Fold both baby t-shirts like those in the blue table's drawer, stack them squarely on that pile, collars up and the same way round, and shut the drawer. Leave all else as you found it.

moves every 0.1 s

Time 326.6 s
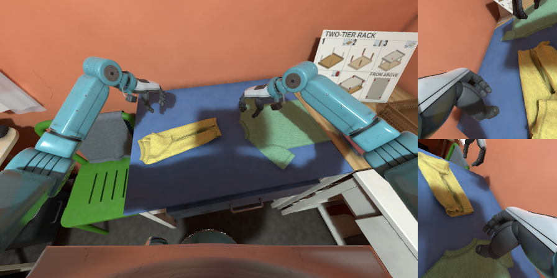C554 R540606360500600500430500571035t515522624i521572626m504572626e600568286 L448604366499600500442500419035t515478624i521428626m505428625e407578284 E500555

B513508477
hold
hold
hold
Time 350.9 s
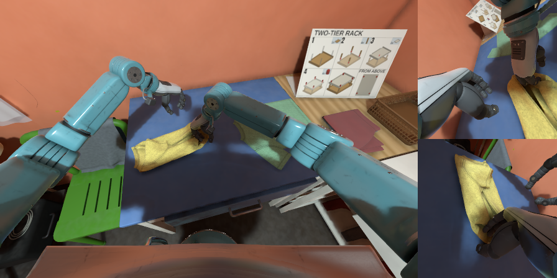C554 R497626340527595485416531545030t515524624i521569625m504569625e563572297 L467604362500600500428500430030t515476624i521431625m504431625e410574290 E500555

R506503496
R509501495
R510501495
R510501495e513500499
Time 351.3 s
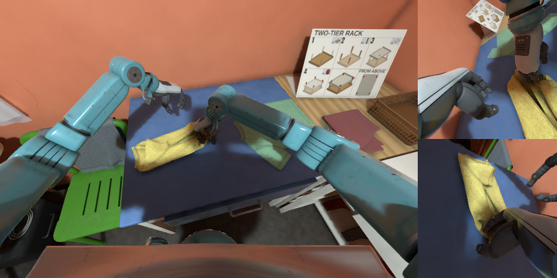C554 R500626338527595486416531545030t515524624i521569625m504569625e567573296 L467604362500600500428500430030t515476624i521431625m504431625e410574290 E500555

R510501494
R510500494
R509500495
R506500497
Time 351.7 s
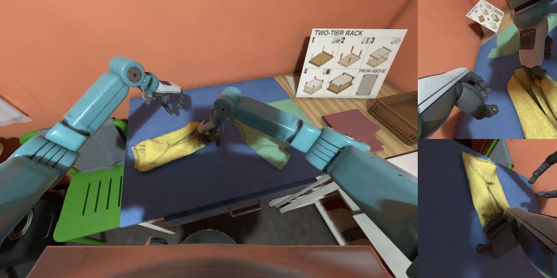C554 R504626336527595486416531545030t515524624i521569625m504570625e572574295 L467604362500600500428500430030t515476624i521431625m504431625e410574290 E500555

R502500499
hold
hold
R496491501502504503500t500497500i500503500m500503500
R493483501504508507500
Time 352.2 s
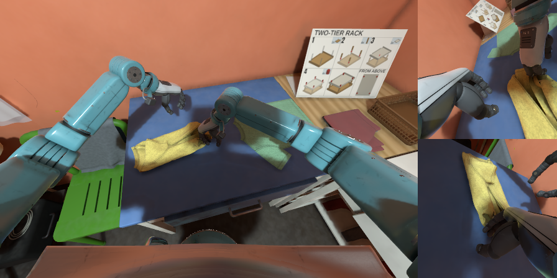C554 R504625336526596486417529547031t515524624i521570625m504570625e573574295 L467604362500600500428500430030t515476624i521431625m504431625e410574290 E500555

R492478501505510508500i500503500
R492480501505510508500
R489487503505510507500
R486496503506511507500
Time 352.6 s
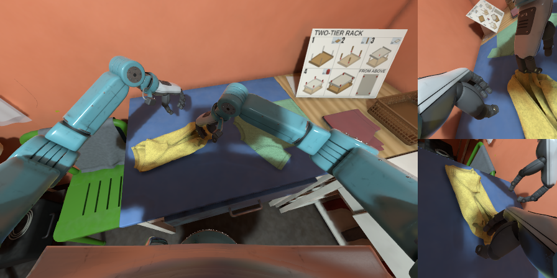C554 R499618337513599490422516560036t515522624i521573625m504572625e575575293 L467604362500600500428500430030t515476624i521431625m504431625e410574290 E500555

R484500503506512506500
R484500503506512506500
R485500504505512506500
R486501503505511506500
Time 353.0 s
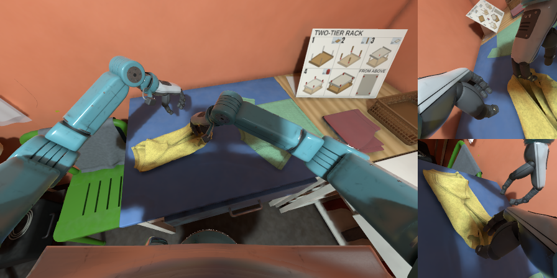C554 R493617339503600497433504574036t515521624i521573625m504572625e573579291 L467604362500600500428500430030t515476624i521431625m504431625e410574290 E500555

R491505501504507504500
R496509500
R500511500
R500512501
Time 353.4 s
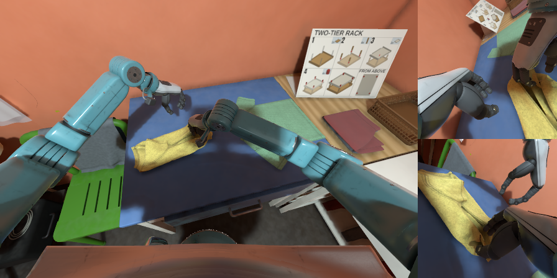C554 R490620339500600500437500578036t515521624i521573625m504573625e571581290 L467604362500600500428500430030t515476624i521431625m504431625e410574290 E500555

R500512500
R500512499
R501511500
R500510500
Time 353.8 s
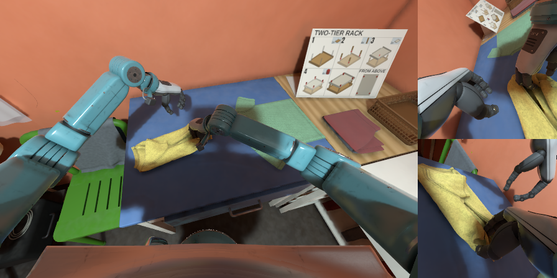C554 R490625339500600500437500578036t515521624i521573625m504572625e571583288 L467604362500600500428500430030t515476624i521431625m504431625e410574290 E500555

R500507500
hold
hold
Rm500501501
R500501500499501499500
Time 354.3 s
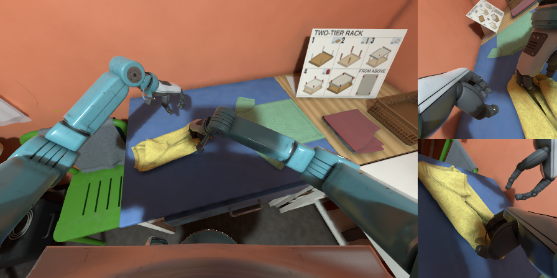C554 R490627339500600501437499578036t515522624i521573625m504572625e571584288 L467604362500600500428500430030t515476624i521431625m504431625e410574290 E500555

R500500499499505499500m500502501
R499499498500510500500
R498498498500512500500e494502498
R498497498500511500500t500502500i500498500m500498500
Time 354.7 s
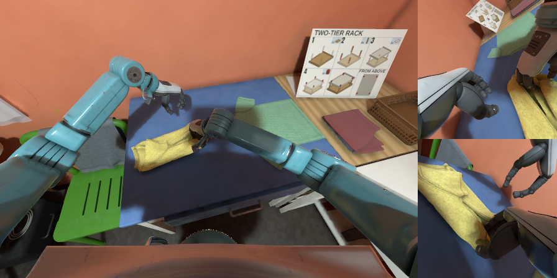C554 R490626339500600500446500584036t515521624i521573625m504573626e569585287 L467604362500600500428500430030t515476624i521431625m504431625e410574290 E500555

R499498499500507500500t500503500
R500501499t501510498i500494499m500496498
Rt500501500i500499500m500499499
Rt500506499i500496499m500497499
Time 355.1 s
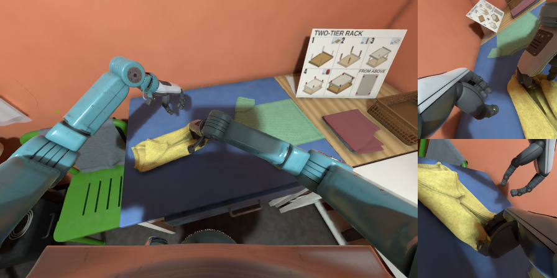C554 R489626338500600500452500588026t516528623i521569625m504570624e568585287 L467604362500600500428500430030t515476624i521431625m504431625e410574290 E500555

Rt500509498i500493499m500496500
Rt502519495i499487497m500493499
Rt503524491i499484495m500490497
Rt502521492i499486495m500490497
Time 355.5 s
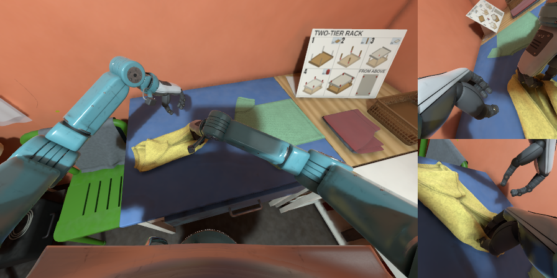C554 R489626338500600500452500587006t517540620i521559623m504564624e568585287 L467604362500600500428500430030t515476624i521431625m504431625e410574290 E500555

Ri500488496m500492498
Rt501516494i500487496
R500500499t502517492i500485495m501493498
Rt502520490i499483493m501491497
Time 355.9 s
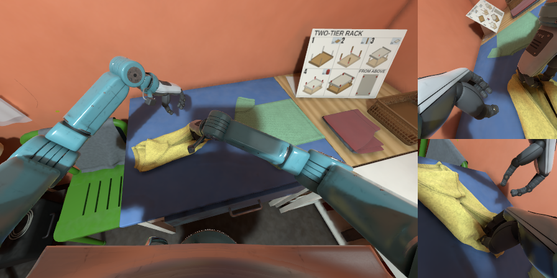C554 R489626338500600500452500587000t517543620i521559624m504559623e568585287 L467604362500600500428500430030t515476624i521431625m504431625e410574290 E500555

R501501499t502521490i499482493
Rm500491497
Rt502522489i499481492m500491497
R500500500t501523488i498480491m500490496
hold
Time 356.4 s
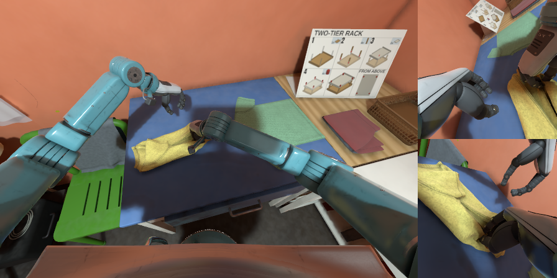C554 R490626338500600500452500587000t518543621i522558624m504557624e568585287 L467604362500600500428500430030t515476624i521431625m504431625e410574290 E500555

Rt501524488i497480491
hold
Ri500479491
hold
Rm501490496
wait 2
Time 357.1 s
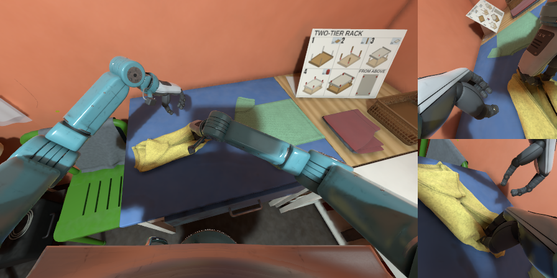C554 R490626338500600500451500587000t516543621i517558624m504556624e568585287 L467604362500600500428500430030t515476624i521431625m504431625e410574290 E500555

R501492498498500499500t503525487i503479491
R502484496495500497500
R502479495494500497500
R503480494495500497500m500490495
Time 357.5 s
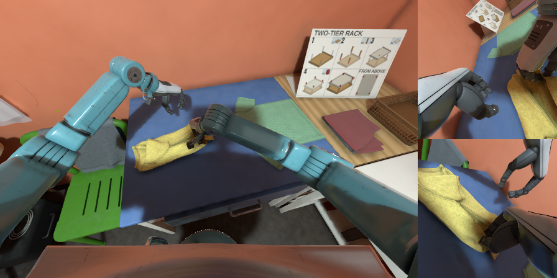C554 R490621337503600495452506587000t515543622i516558624m504555624e568583289 L467604362500600500428500430030t515476624i521431625m504431625e410574290 E500555

R504485492500500500500t504526487
R506490488504500502500i504479491
R508494486506500504500
R507494486507500504500
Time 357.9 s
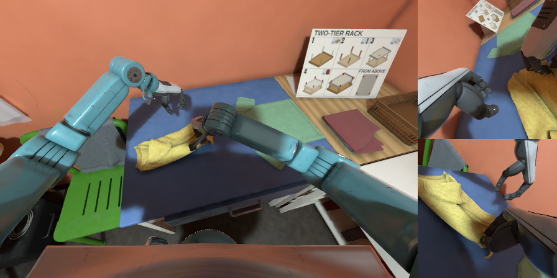C554 R493616332501600499452501587000t515543622i516558625m503555624e572584288 L467604362500600500428500430030t515476624i521431625m504431625e410574290 E500555

R507495486507500504500i504478490
R507495487506500503500
R505497492504500502500
Rm501490495
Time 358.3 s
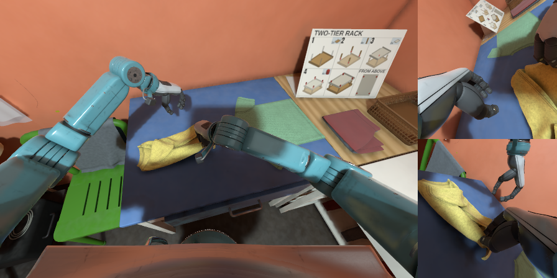C554 R495614328496600508452491587000t516543622i518558625m503555624e577586284 L467604362500600500428500430030t515476624i521431625m504431625e410574290 E500555

R500500500
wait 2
Rt503526486
Rm502490495
hold
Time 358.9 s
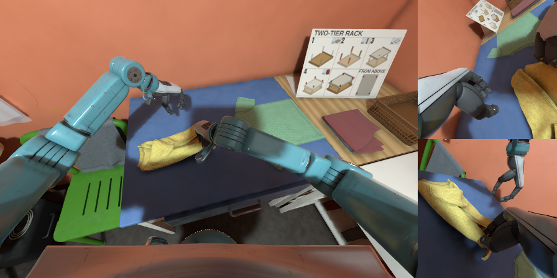C554 R495614328496600508452491587000t516543622i518558625m503555624e577586284 L467604362500600500428500430030t515476624i521431625m504431625e410574290 E500555

hold
hold
R500506501
R500512501
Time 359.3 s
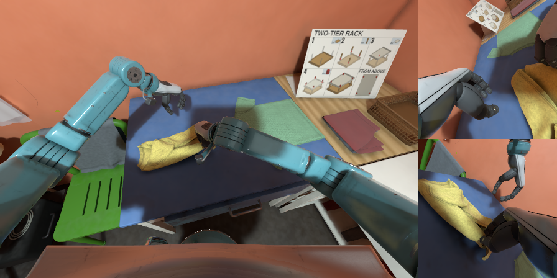C554 R495616328496600508452491587000t516543622i518558625m504555625e577587283 L467604362500600500428500430030t515476624i521431625m504431625e410574290 E500555

R500516502e502503497
R500516502e502502498
R501515502
R501514502t503526487
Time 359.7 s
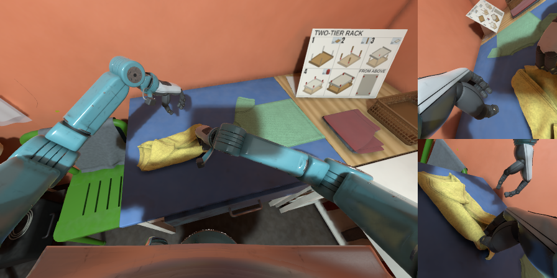C554 R495622329496600508452491587000t516543622i518558625m504555625e578588282 L467604362500600500428500430030t515476624i521431625m504431625e410574290 E500555

R500509501t502517493i502485494m500495497
Rt500498500i502498499m500505500
Rt498485502i502508500m500511500
R500500500t498482502i501510500m500511500
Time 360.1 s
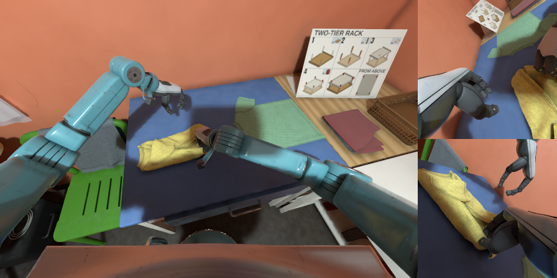C554 R495623329496600508452491587012t516535623i520562625m504563625e578588281 L467604362500600500428500430030t515476624i521431625m504431625e410574290 E500555

Rt498485502i501510501
Rt500494501i500504501
hold
R500498500t500499500i500501500m500502500
R501491500498498499500
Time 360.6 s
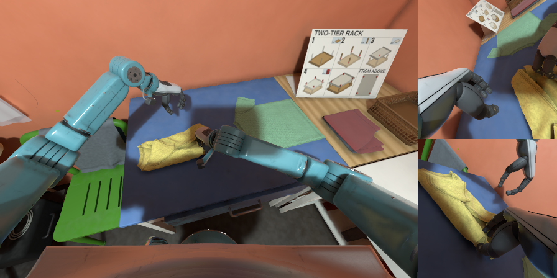C554 R495623329496600508452491587028t515525625i521568626m504568625e578588281 L467604362500600500428500430030t515476624i521431625m504431625e410574290 E500555

R501482501496495498500
R501477502495494497500t500499500
R503478503495493497500
R514484506497489498500
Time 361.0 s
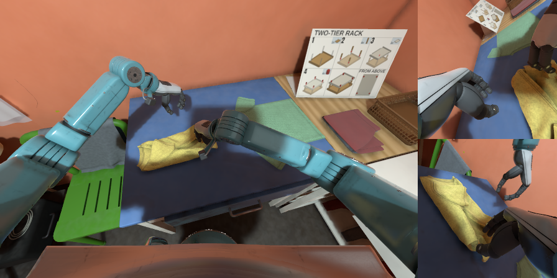C554 R496615329499600501445498583030t515524624i521569626m504570625e578583286 L467604362500600500428500430030t515476624i521431625m504431625e410574290 E500555

R527491510499484499500
R534495512499481500500
R535496513499481500500 L500500500
R534495513500481500500
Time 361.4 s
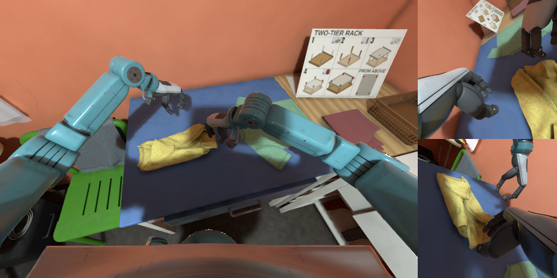C554 R508612334500600500426500567030t515524624i521569626m504570625e590577286 L467604362500600500428500430030t515476624i521431625m504431625e410574290 E500555

R534495512500480500500
R534495512500480500500
R534495513500481500500
R534496513500481500500
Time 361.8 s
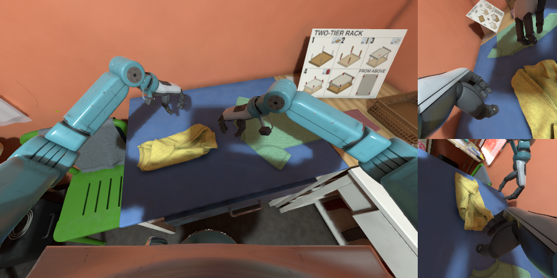C554 R523610339500600500410500544030t515524624i521569626m504570625e600570285 L467604362500600500428500430030t515476624i521431625m504431625e410574290 E500555

R532495512500482500500
R521497507500488500500
hold
hold
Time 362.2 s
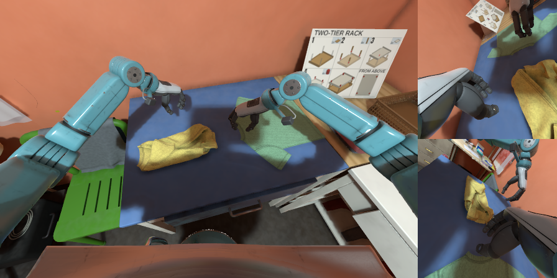C554 R531609342499600500404499528030t515524624i521569626m504570625e602568284 L467604362500600500428500430030t515476624i521431625m504431625e410574289 E500555

hold
R482500494500497500500t500499500i500501500m500501500 L494501495500503500500t500502500i500498500m500498500
R464500487500495500500t500498500i500502500m500502500 L487502489500505500500t500503500m500497500
R454500484500493499500 L483503486501505499500t500504500i500496500m500496500
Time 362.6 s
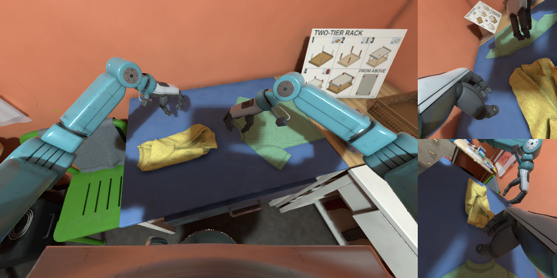C554 R524609339499600500403499524032t515523624i521570626m504571625e599569286 L465604360500600500426500433033t515477624i521429625m504429625e407574288 E500555

R455500484500493499500t500497500i500502500m500502500e476502514 L483503487501505499500t500502500i500498500m500498500
R456500484500493500500t500498500e475501513 L484503487500506499500t500504500i500496500m500496500
R456500484500494501500t500498500i500502500m500502500 L484503487500506499500t500503500i500498500m500498500
R455500483500494501500 L483503487500505499500t500505500i500496500m500496500
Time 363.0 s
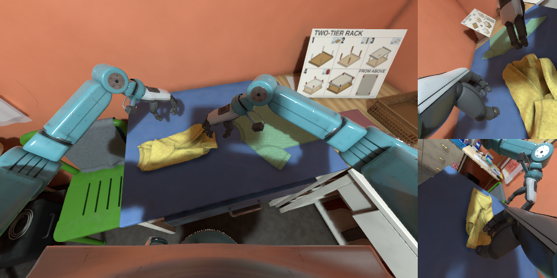C554 R508609334500600500401500516036t515521624i521572626m504573625e588570292 L459605355502600501421502438039t515480624i521426625m504425625e400575282 E500555

R456500483500493500500t500498500i500502500m500502500 L484503487500505499500t500502500i500498500m500498500
R456500484500493500500 L484503487500505499500t500504500i500496500m500496500
R456500485500493500500t500498500i500502500m500502500 L484502487501505499500t500502500i500498500m500498500
R456500484500493500500 L484503487501506499500t500505500i500495500m500496500
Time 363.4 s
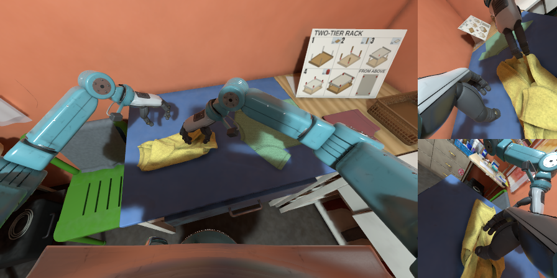C554 R487609326500600500400500505040t515519624i521574626m504575625e574571296 L451607349503600502417504445048t515485624i521422625m504421625e394575277 E500555

R456499484500493500500t501498500i500502500m500502500 L484502487500506499500t501502500i500498500m500498500
R456500484500494501500 L484503487500505499500t501505500i500495500m500495500
R456500484500494501500t500497500i500502500m500502500 L483503487500505499500t500502500i500498500m500498500
R456500483500493500500t500498500e462494503 L484503487500505499500t500505500i500495500m500496500
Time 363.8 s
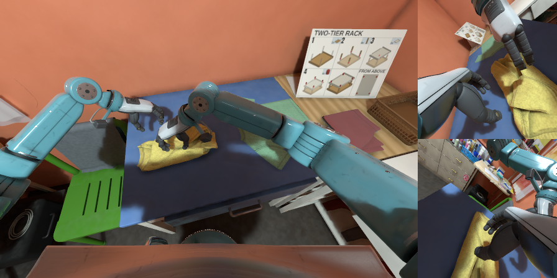C554 R469609320500600500400500496045t515517624i521577626m504577625e559571298 L445608344505600503413506452056t515489624i521417625m504417625e389575271 E500555

R456500483500493500500t500498500i500502500m500502500e463484505 L484503487500506499500t500502500i500498500m500498500
R456500484500493501500e464475506 L484503487500506499500t500505500i500496500m500495500
R457501485501494500500t500498500i500502500m500502500e463472504 L484503487501506499500t500502500i500498500m500498500
R464508488501494499500t500498500i500502500e464478499 L489510487501507499500t500506500i500495500m500495500
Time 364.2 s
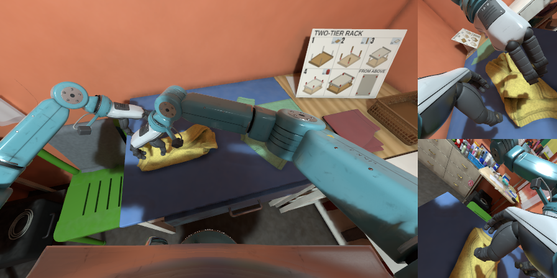C554 R451609313501600500401501486048t515515624i521578626m504579625e542562300 L438609339507600503409507459064t515493624i521413625m504413625e384574266 E500555

R471516491500494499500t500497500i500502500m500502500e466490493 L493517487500508499500t500503500i500498500m500498500
R475520494500494499500i500502500 L495521488500509499500t500506500i500494500m500494500
R477519494501495498500 L495520489500509499500i500496500
R485512495501497499500 L497513493500506499500
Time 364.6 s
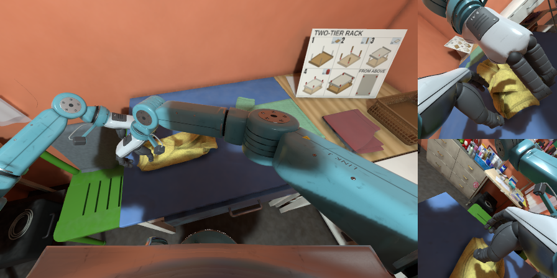C554 R440616310503600500403503477053t515513624i521581626m504581625e528560295 L435616334509600503405509471076t515498625i521408626m504408625e383575262 E500555

hold
hold
hold
hold
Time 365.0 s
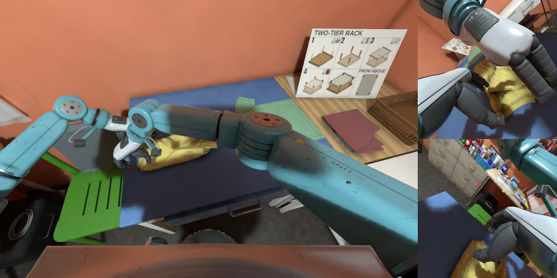C554 R438618310503600501403503476053t515513624i521581626m504581625e526560294 L435618333509600502404509473077t515499625i521407625m504407625e383576262 E500555

R499512501t500499500i500501500m500501500 L502508499501500496500t500506500i500494500m501494500
R499523502500500501500 L504516499502500492500
R499528501 L503522499502500493500
R500524500t500503500i500497500m500497500 L501522500t500497500i500503500m500503500
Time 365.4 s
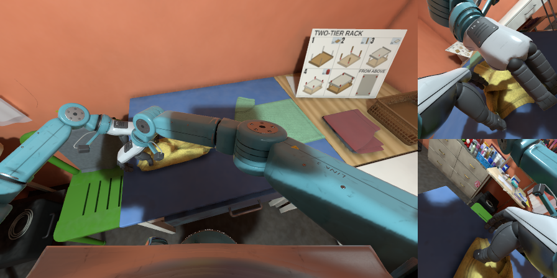C554 R438625310503600501403503476055t515512624i521582626m504582625e524564291 L437623333517599504405517473089t515505625i521401625m504401625e384579260 E500555

R501515501t500504500m500499500e497503497 L502516500500500501500t500495500i500505500m500505500
R502506501t501512499i500493499m500497500 L504507501t500494500i500507500m500507500
R503503502t501505500i500496500m500496500 L505503501500500502500t500490500
R504503501i500498500m500498500 L505503501t500492500i500506500m500507500
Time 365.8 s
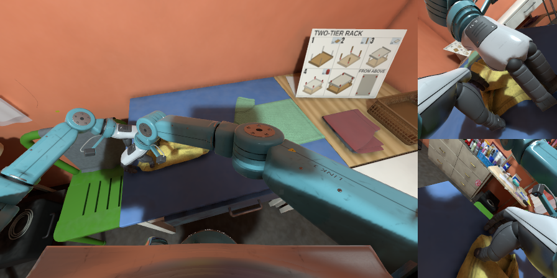C554 R439628311503600501403503477046t515516624i521576625m504578625e524564291 L438627333515599504405516473079t515502624i521408626m504408625e386580260 E500555

R504503501t501515498i500492499m500495499 L505503501499500501500t500487500i500510500m500511500
R504503501t500501500i500498500m500498500 L505503501499500501500t500487500i500511500m500512500
R504503501i500496500m500496500 L506504501499500501500t500486501i500512500m500512500
R503503501i500497501m500494501 L506503501500500501500t500487500i500511500m500506500
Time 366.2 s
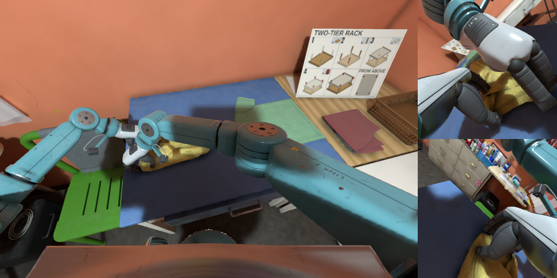C554 R440628311503600501403503476038t515520624i521572625m504575625e525565292 L439627333513599504405513473057t515493624i521420626m505421625e387581261 E500555

R504503501i500496500m500496500 L506504501500500501500t501488500i500511500m500508500
R505503502i500495500m500494500 L506504501500500501500t501489500i500507500m500507500
R505503502i500494500m500495500 L505504501499500501500t501489500i500506500m500511500
R506503502i500495500m500495500 L504504501t500496500i500506500m500505500
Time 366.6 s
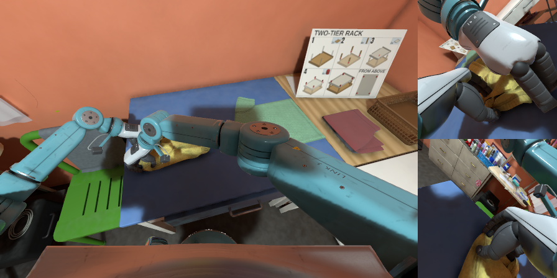C554 R441628311502600501403503476031t515521624i521567625m504569625e527565293 L441627334511599504404511473040t515485625i521430626m505429625e388581263 E500555

R506503502i500495500m500495500 L503504500t500495500i500506500m500505500
R506503502i500494500m500495500 Lt500495500i500506500m500505500
R505503502i500495500m500495500 Li500506500m500505500
Ri500494500m500495500 Lt500494500i500507500m500505500
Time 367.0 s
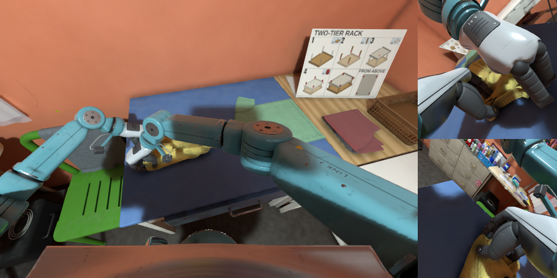C554 R442628311502600501403502476023t515522623i521559626m504562625e529565293 L443627334511599504405512473026t515477625i521437626m505435626e388581263 E500555

Ri500494500m500495500 Lt500494500i500508500m500506500
Ri500494500m500495500 Lt500494500i500509499
Ri500493499m500494500 Lt500494500i500504499m500506500
Ri500493499m500494500 Lt500494499m500506499
